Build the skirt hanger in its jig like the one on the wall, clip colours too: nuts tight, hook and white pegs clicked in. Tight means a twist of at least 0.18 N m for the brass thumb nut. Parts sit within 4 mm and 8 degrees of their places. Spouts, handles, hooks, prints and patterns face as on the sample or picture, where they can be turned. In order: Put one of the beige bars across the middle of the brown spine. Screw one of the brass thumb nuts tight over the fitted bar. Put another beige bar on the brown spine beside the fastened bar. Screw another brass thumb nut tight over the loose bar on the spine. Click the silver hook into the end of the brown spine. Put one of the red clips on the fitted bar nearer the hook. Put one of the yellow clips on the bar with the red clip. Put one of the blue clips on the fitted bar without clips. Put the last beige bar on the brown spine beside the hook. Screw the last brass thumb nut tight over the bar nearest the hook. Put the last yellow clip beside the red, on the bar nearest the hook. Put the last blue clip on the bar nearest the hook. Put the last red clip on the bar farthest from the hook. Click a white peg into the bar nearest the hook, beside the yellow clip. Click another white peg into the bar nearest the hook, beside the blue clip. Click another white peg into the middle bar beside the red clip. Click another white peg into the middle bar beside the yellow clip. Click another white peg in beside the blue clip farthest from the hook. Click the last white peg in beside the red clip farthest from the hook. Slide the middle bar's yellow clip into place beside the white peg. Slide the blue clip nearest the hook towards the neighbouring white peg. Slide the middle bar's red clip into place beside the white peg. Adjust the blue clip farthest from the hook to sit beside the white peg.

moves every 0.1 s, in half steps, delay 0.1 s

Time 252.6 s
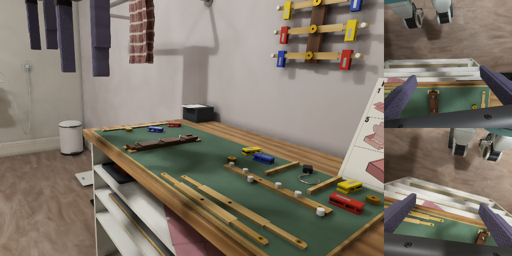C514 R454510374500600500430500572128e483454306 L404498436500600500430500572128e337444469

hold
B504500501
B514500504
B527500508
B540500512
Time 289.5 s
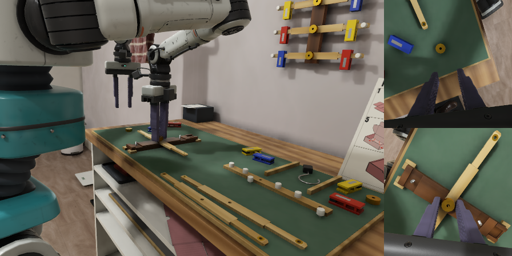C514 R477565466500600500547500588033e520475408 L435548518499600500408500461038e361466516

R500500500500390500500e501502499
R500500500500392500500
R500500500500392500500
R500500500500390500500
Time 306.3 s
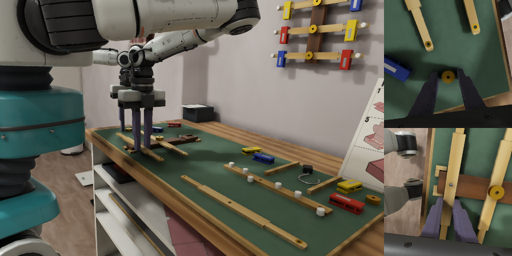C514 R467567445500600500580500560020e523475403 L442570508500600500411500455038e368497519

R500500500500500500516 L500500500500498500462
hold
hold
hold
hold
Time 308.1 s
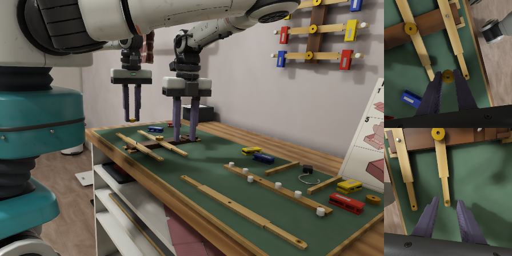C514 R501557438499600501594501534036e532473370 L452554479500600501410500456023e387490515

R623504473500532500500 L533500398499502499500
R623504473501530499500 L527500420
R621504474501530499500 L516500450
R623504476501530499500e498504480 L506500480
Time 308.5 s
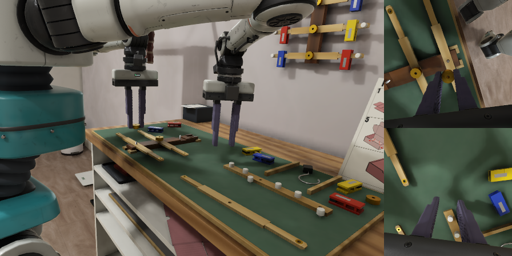C514 R529558433499600503599501510036e532477357 L460554456500600501410500456023e405490507

R623504476500530497500
R621502477502530496500 L499500501499500501500
R620504476503530497500 L500500500
R620504476501530499500
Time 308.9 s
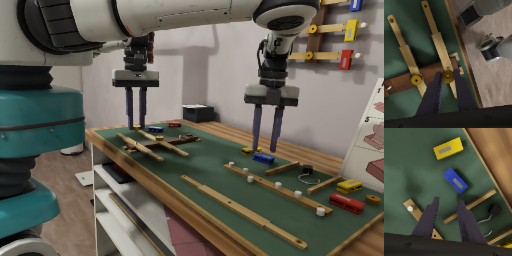C514 R556559427500600504599501487036e532478354 L461554454500600500410500456023e406490506

R607504480500528497500
R583502486500522497500
R553500492500512497500
R521500499500504497500
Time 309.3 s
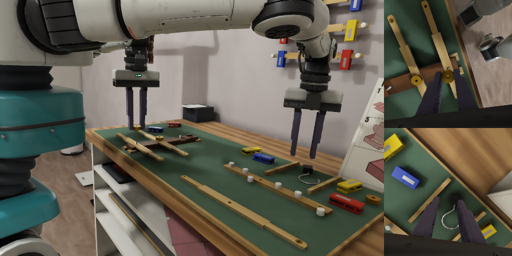C514 R579559422500600505594501467036e533481360 L461554454500600500410500456023e407490505

R503500503
R500500503501500499500
hold
L500512500
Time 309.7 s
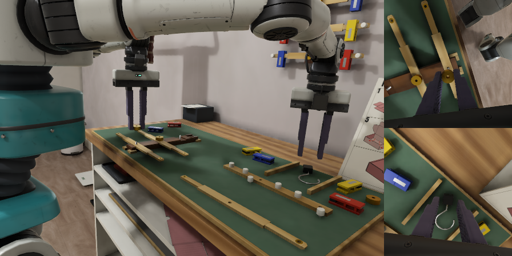C514 R582559422501600505594500465036e533481361 L461554454500600500410500456023e407490505

L499532501
L499542501
L500538500
L500530500
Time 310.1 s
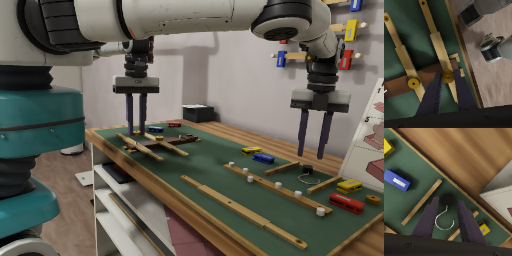C514 R582560422502600505594500465036e533481361 L461559454500600500410500456023e406493505

L499522499
L500512500
L500504500
hold
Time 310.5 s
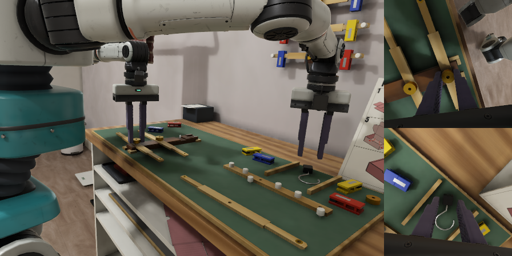C514 R582559422502600505594500465036e533481361 L461564454500600500410500456023e406496505

R500500500
L500502500500500500500
L500502500500524500500
L500502500500564500500
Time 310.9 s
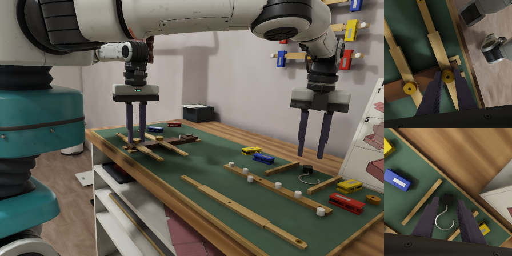C514 R582559422502600505594500465036e533481361 L461564454500600500409500458023e406496505

L500502500500594500500
L500502500500606500500e504486499
Re500492503 L500502500500610500500
L500502500500612500500
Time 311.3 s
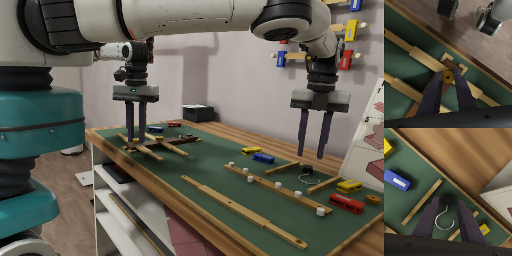C514 R582559422502600505594500465036e533481361 L461564454500600500404500527023e406495506

L500502500500612500500
L500502500500610500500
L500502500500610500500
L499502501500610500500
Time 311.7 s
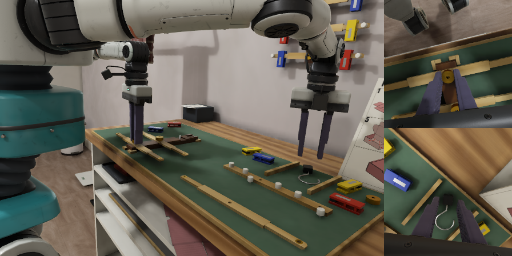C514 R582559422502600505594500465036e533480361 L461564454500600500456500590023e406493506

L499502501500608500500e500490500
L499502501500608500500
L499502501500610500500
L500502500500610500500
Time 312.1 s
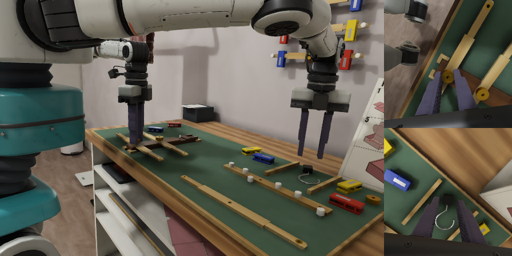C514 R582559422502600505594500465036e533479361 L461564454500600500537500593023e406491505

L499502501500610500500
L499502501500610500500
L499502501500610500500e503490500
L499502501500610500500
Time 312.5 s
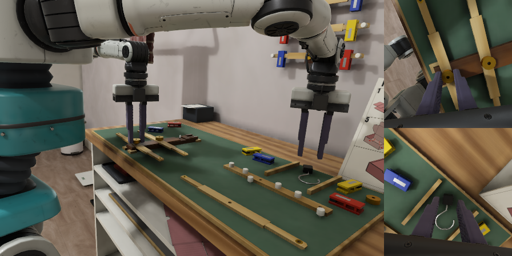C514 R582559422502600505594500465036e533479361 L461564454500600500594500534023e406491505

L501502501501610499500
L501502501501608499500e503490497
L501502501500608500500
L501502501500610500500
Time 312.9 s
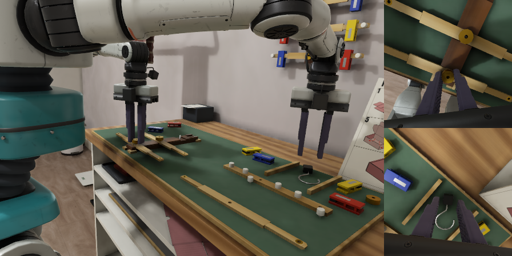C514 R582559422502600505594500465036e533480361 L460564454500600500588500453023e407489505

L501502501500610500500
L501502501500610500500
L501502501500610500500
L501502501500610500500e501490501
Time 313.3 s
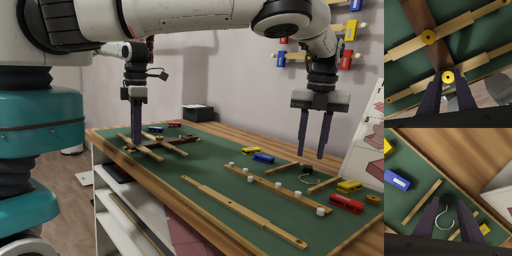C514 R582559422502600505594500465036e533480361 L460564454500600500524500403023e407489505

L501502501500608500500
L500502500500604500500
L500502500500578500500
L501502499500536500500
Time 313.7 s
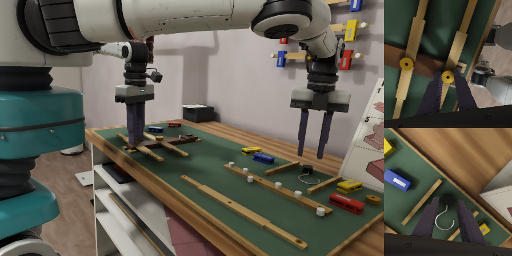C514 R582559422502600505594500465036e533480361 L460564454500600500455500411023e407488505

L501502499500510500500
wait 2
L500502500500498500510
L500502500500498500509
hold
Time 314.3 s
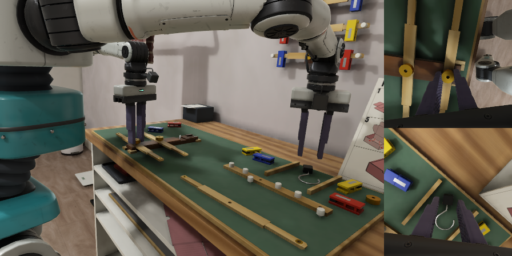C514 R582559422502600505594500465036e533480361 L460564454500600500441500420023e407488505

hold
hold
hold
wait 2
L501498499500478500500
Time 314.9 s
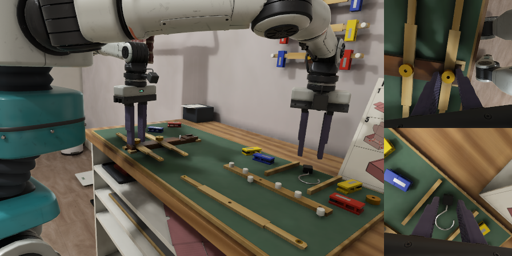C514 R582559422502600505594500465036e533480361 L460565454500600500441500419032e407488505

L501498499500440500500
L500500500500410500500e499498501
L500500500500396500500
L500500500500392500500
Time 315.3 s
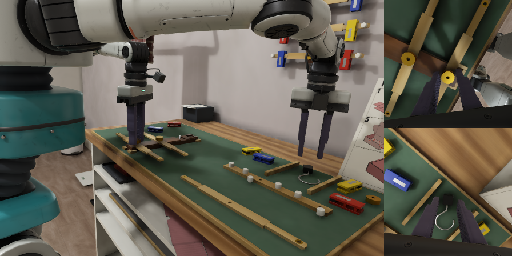C514 R582559422502600505594500465036e533480361 L461565454500600500477500403032e407488505

L500500500500390500500
L501500501501390499500e497502503
L500500500501390499500
L500500500500390500500
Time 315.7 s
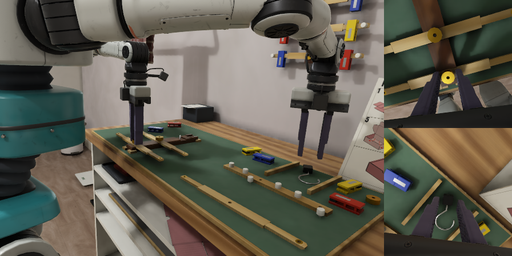C514 R582559422502600505594500465036e533480361 L461565454500600500557500418032e407489505

L500500500500392500500e499502501
L500500500500392500500
L499500499500390500500
L499500499500390500500e500504500
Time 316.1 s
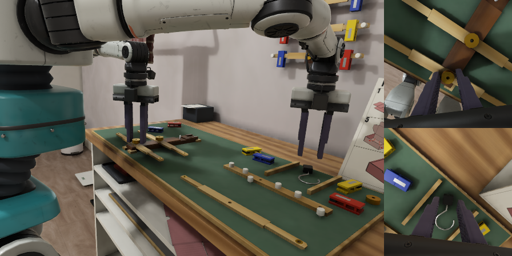C514 R582559422502600505594500465036e533480361 L461565454500600500599500487032e407490505

L499500501500390500500
L500500500500390500500e500502500
L500500500500390500500
L500500500500392500500
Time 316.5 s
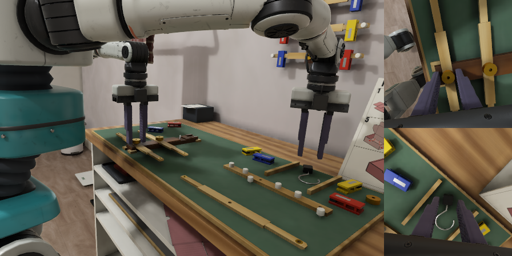C514 R582559422502600505594500465036e533480361 L460565454500600500576500565032e407491505

L500500500500392500500e501502499
L500500500500390500500
L500500500500390500500
L500500500500390500500
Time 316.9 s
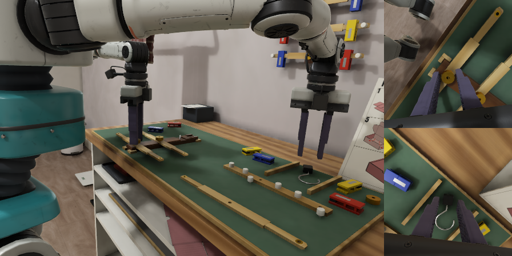C514 R582559422502600505594500465036e533480361 L460565454500600500503500600032e407492505

L500502500500390500500e500502500
L500500500499390499500
L500500500499392499500
L500500500500392500500
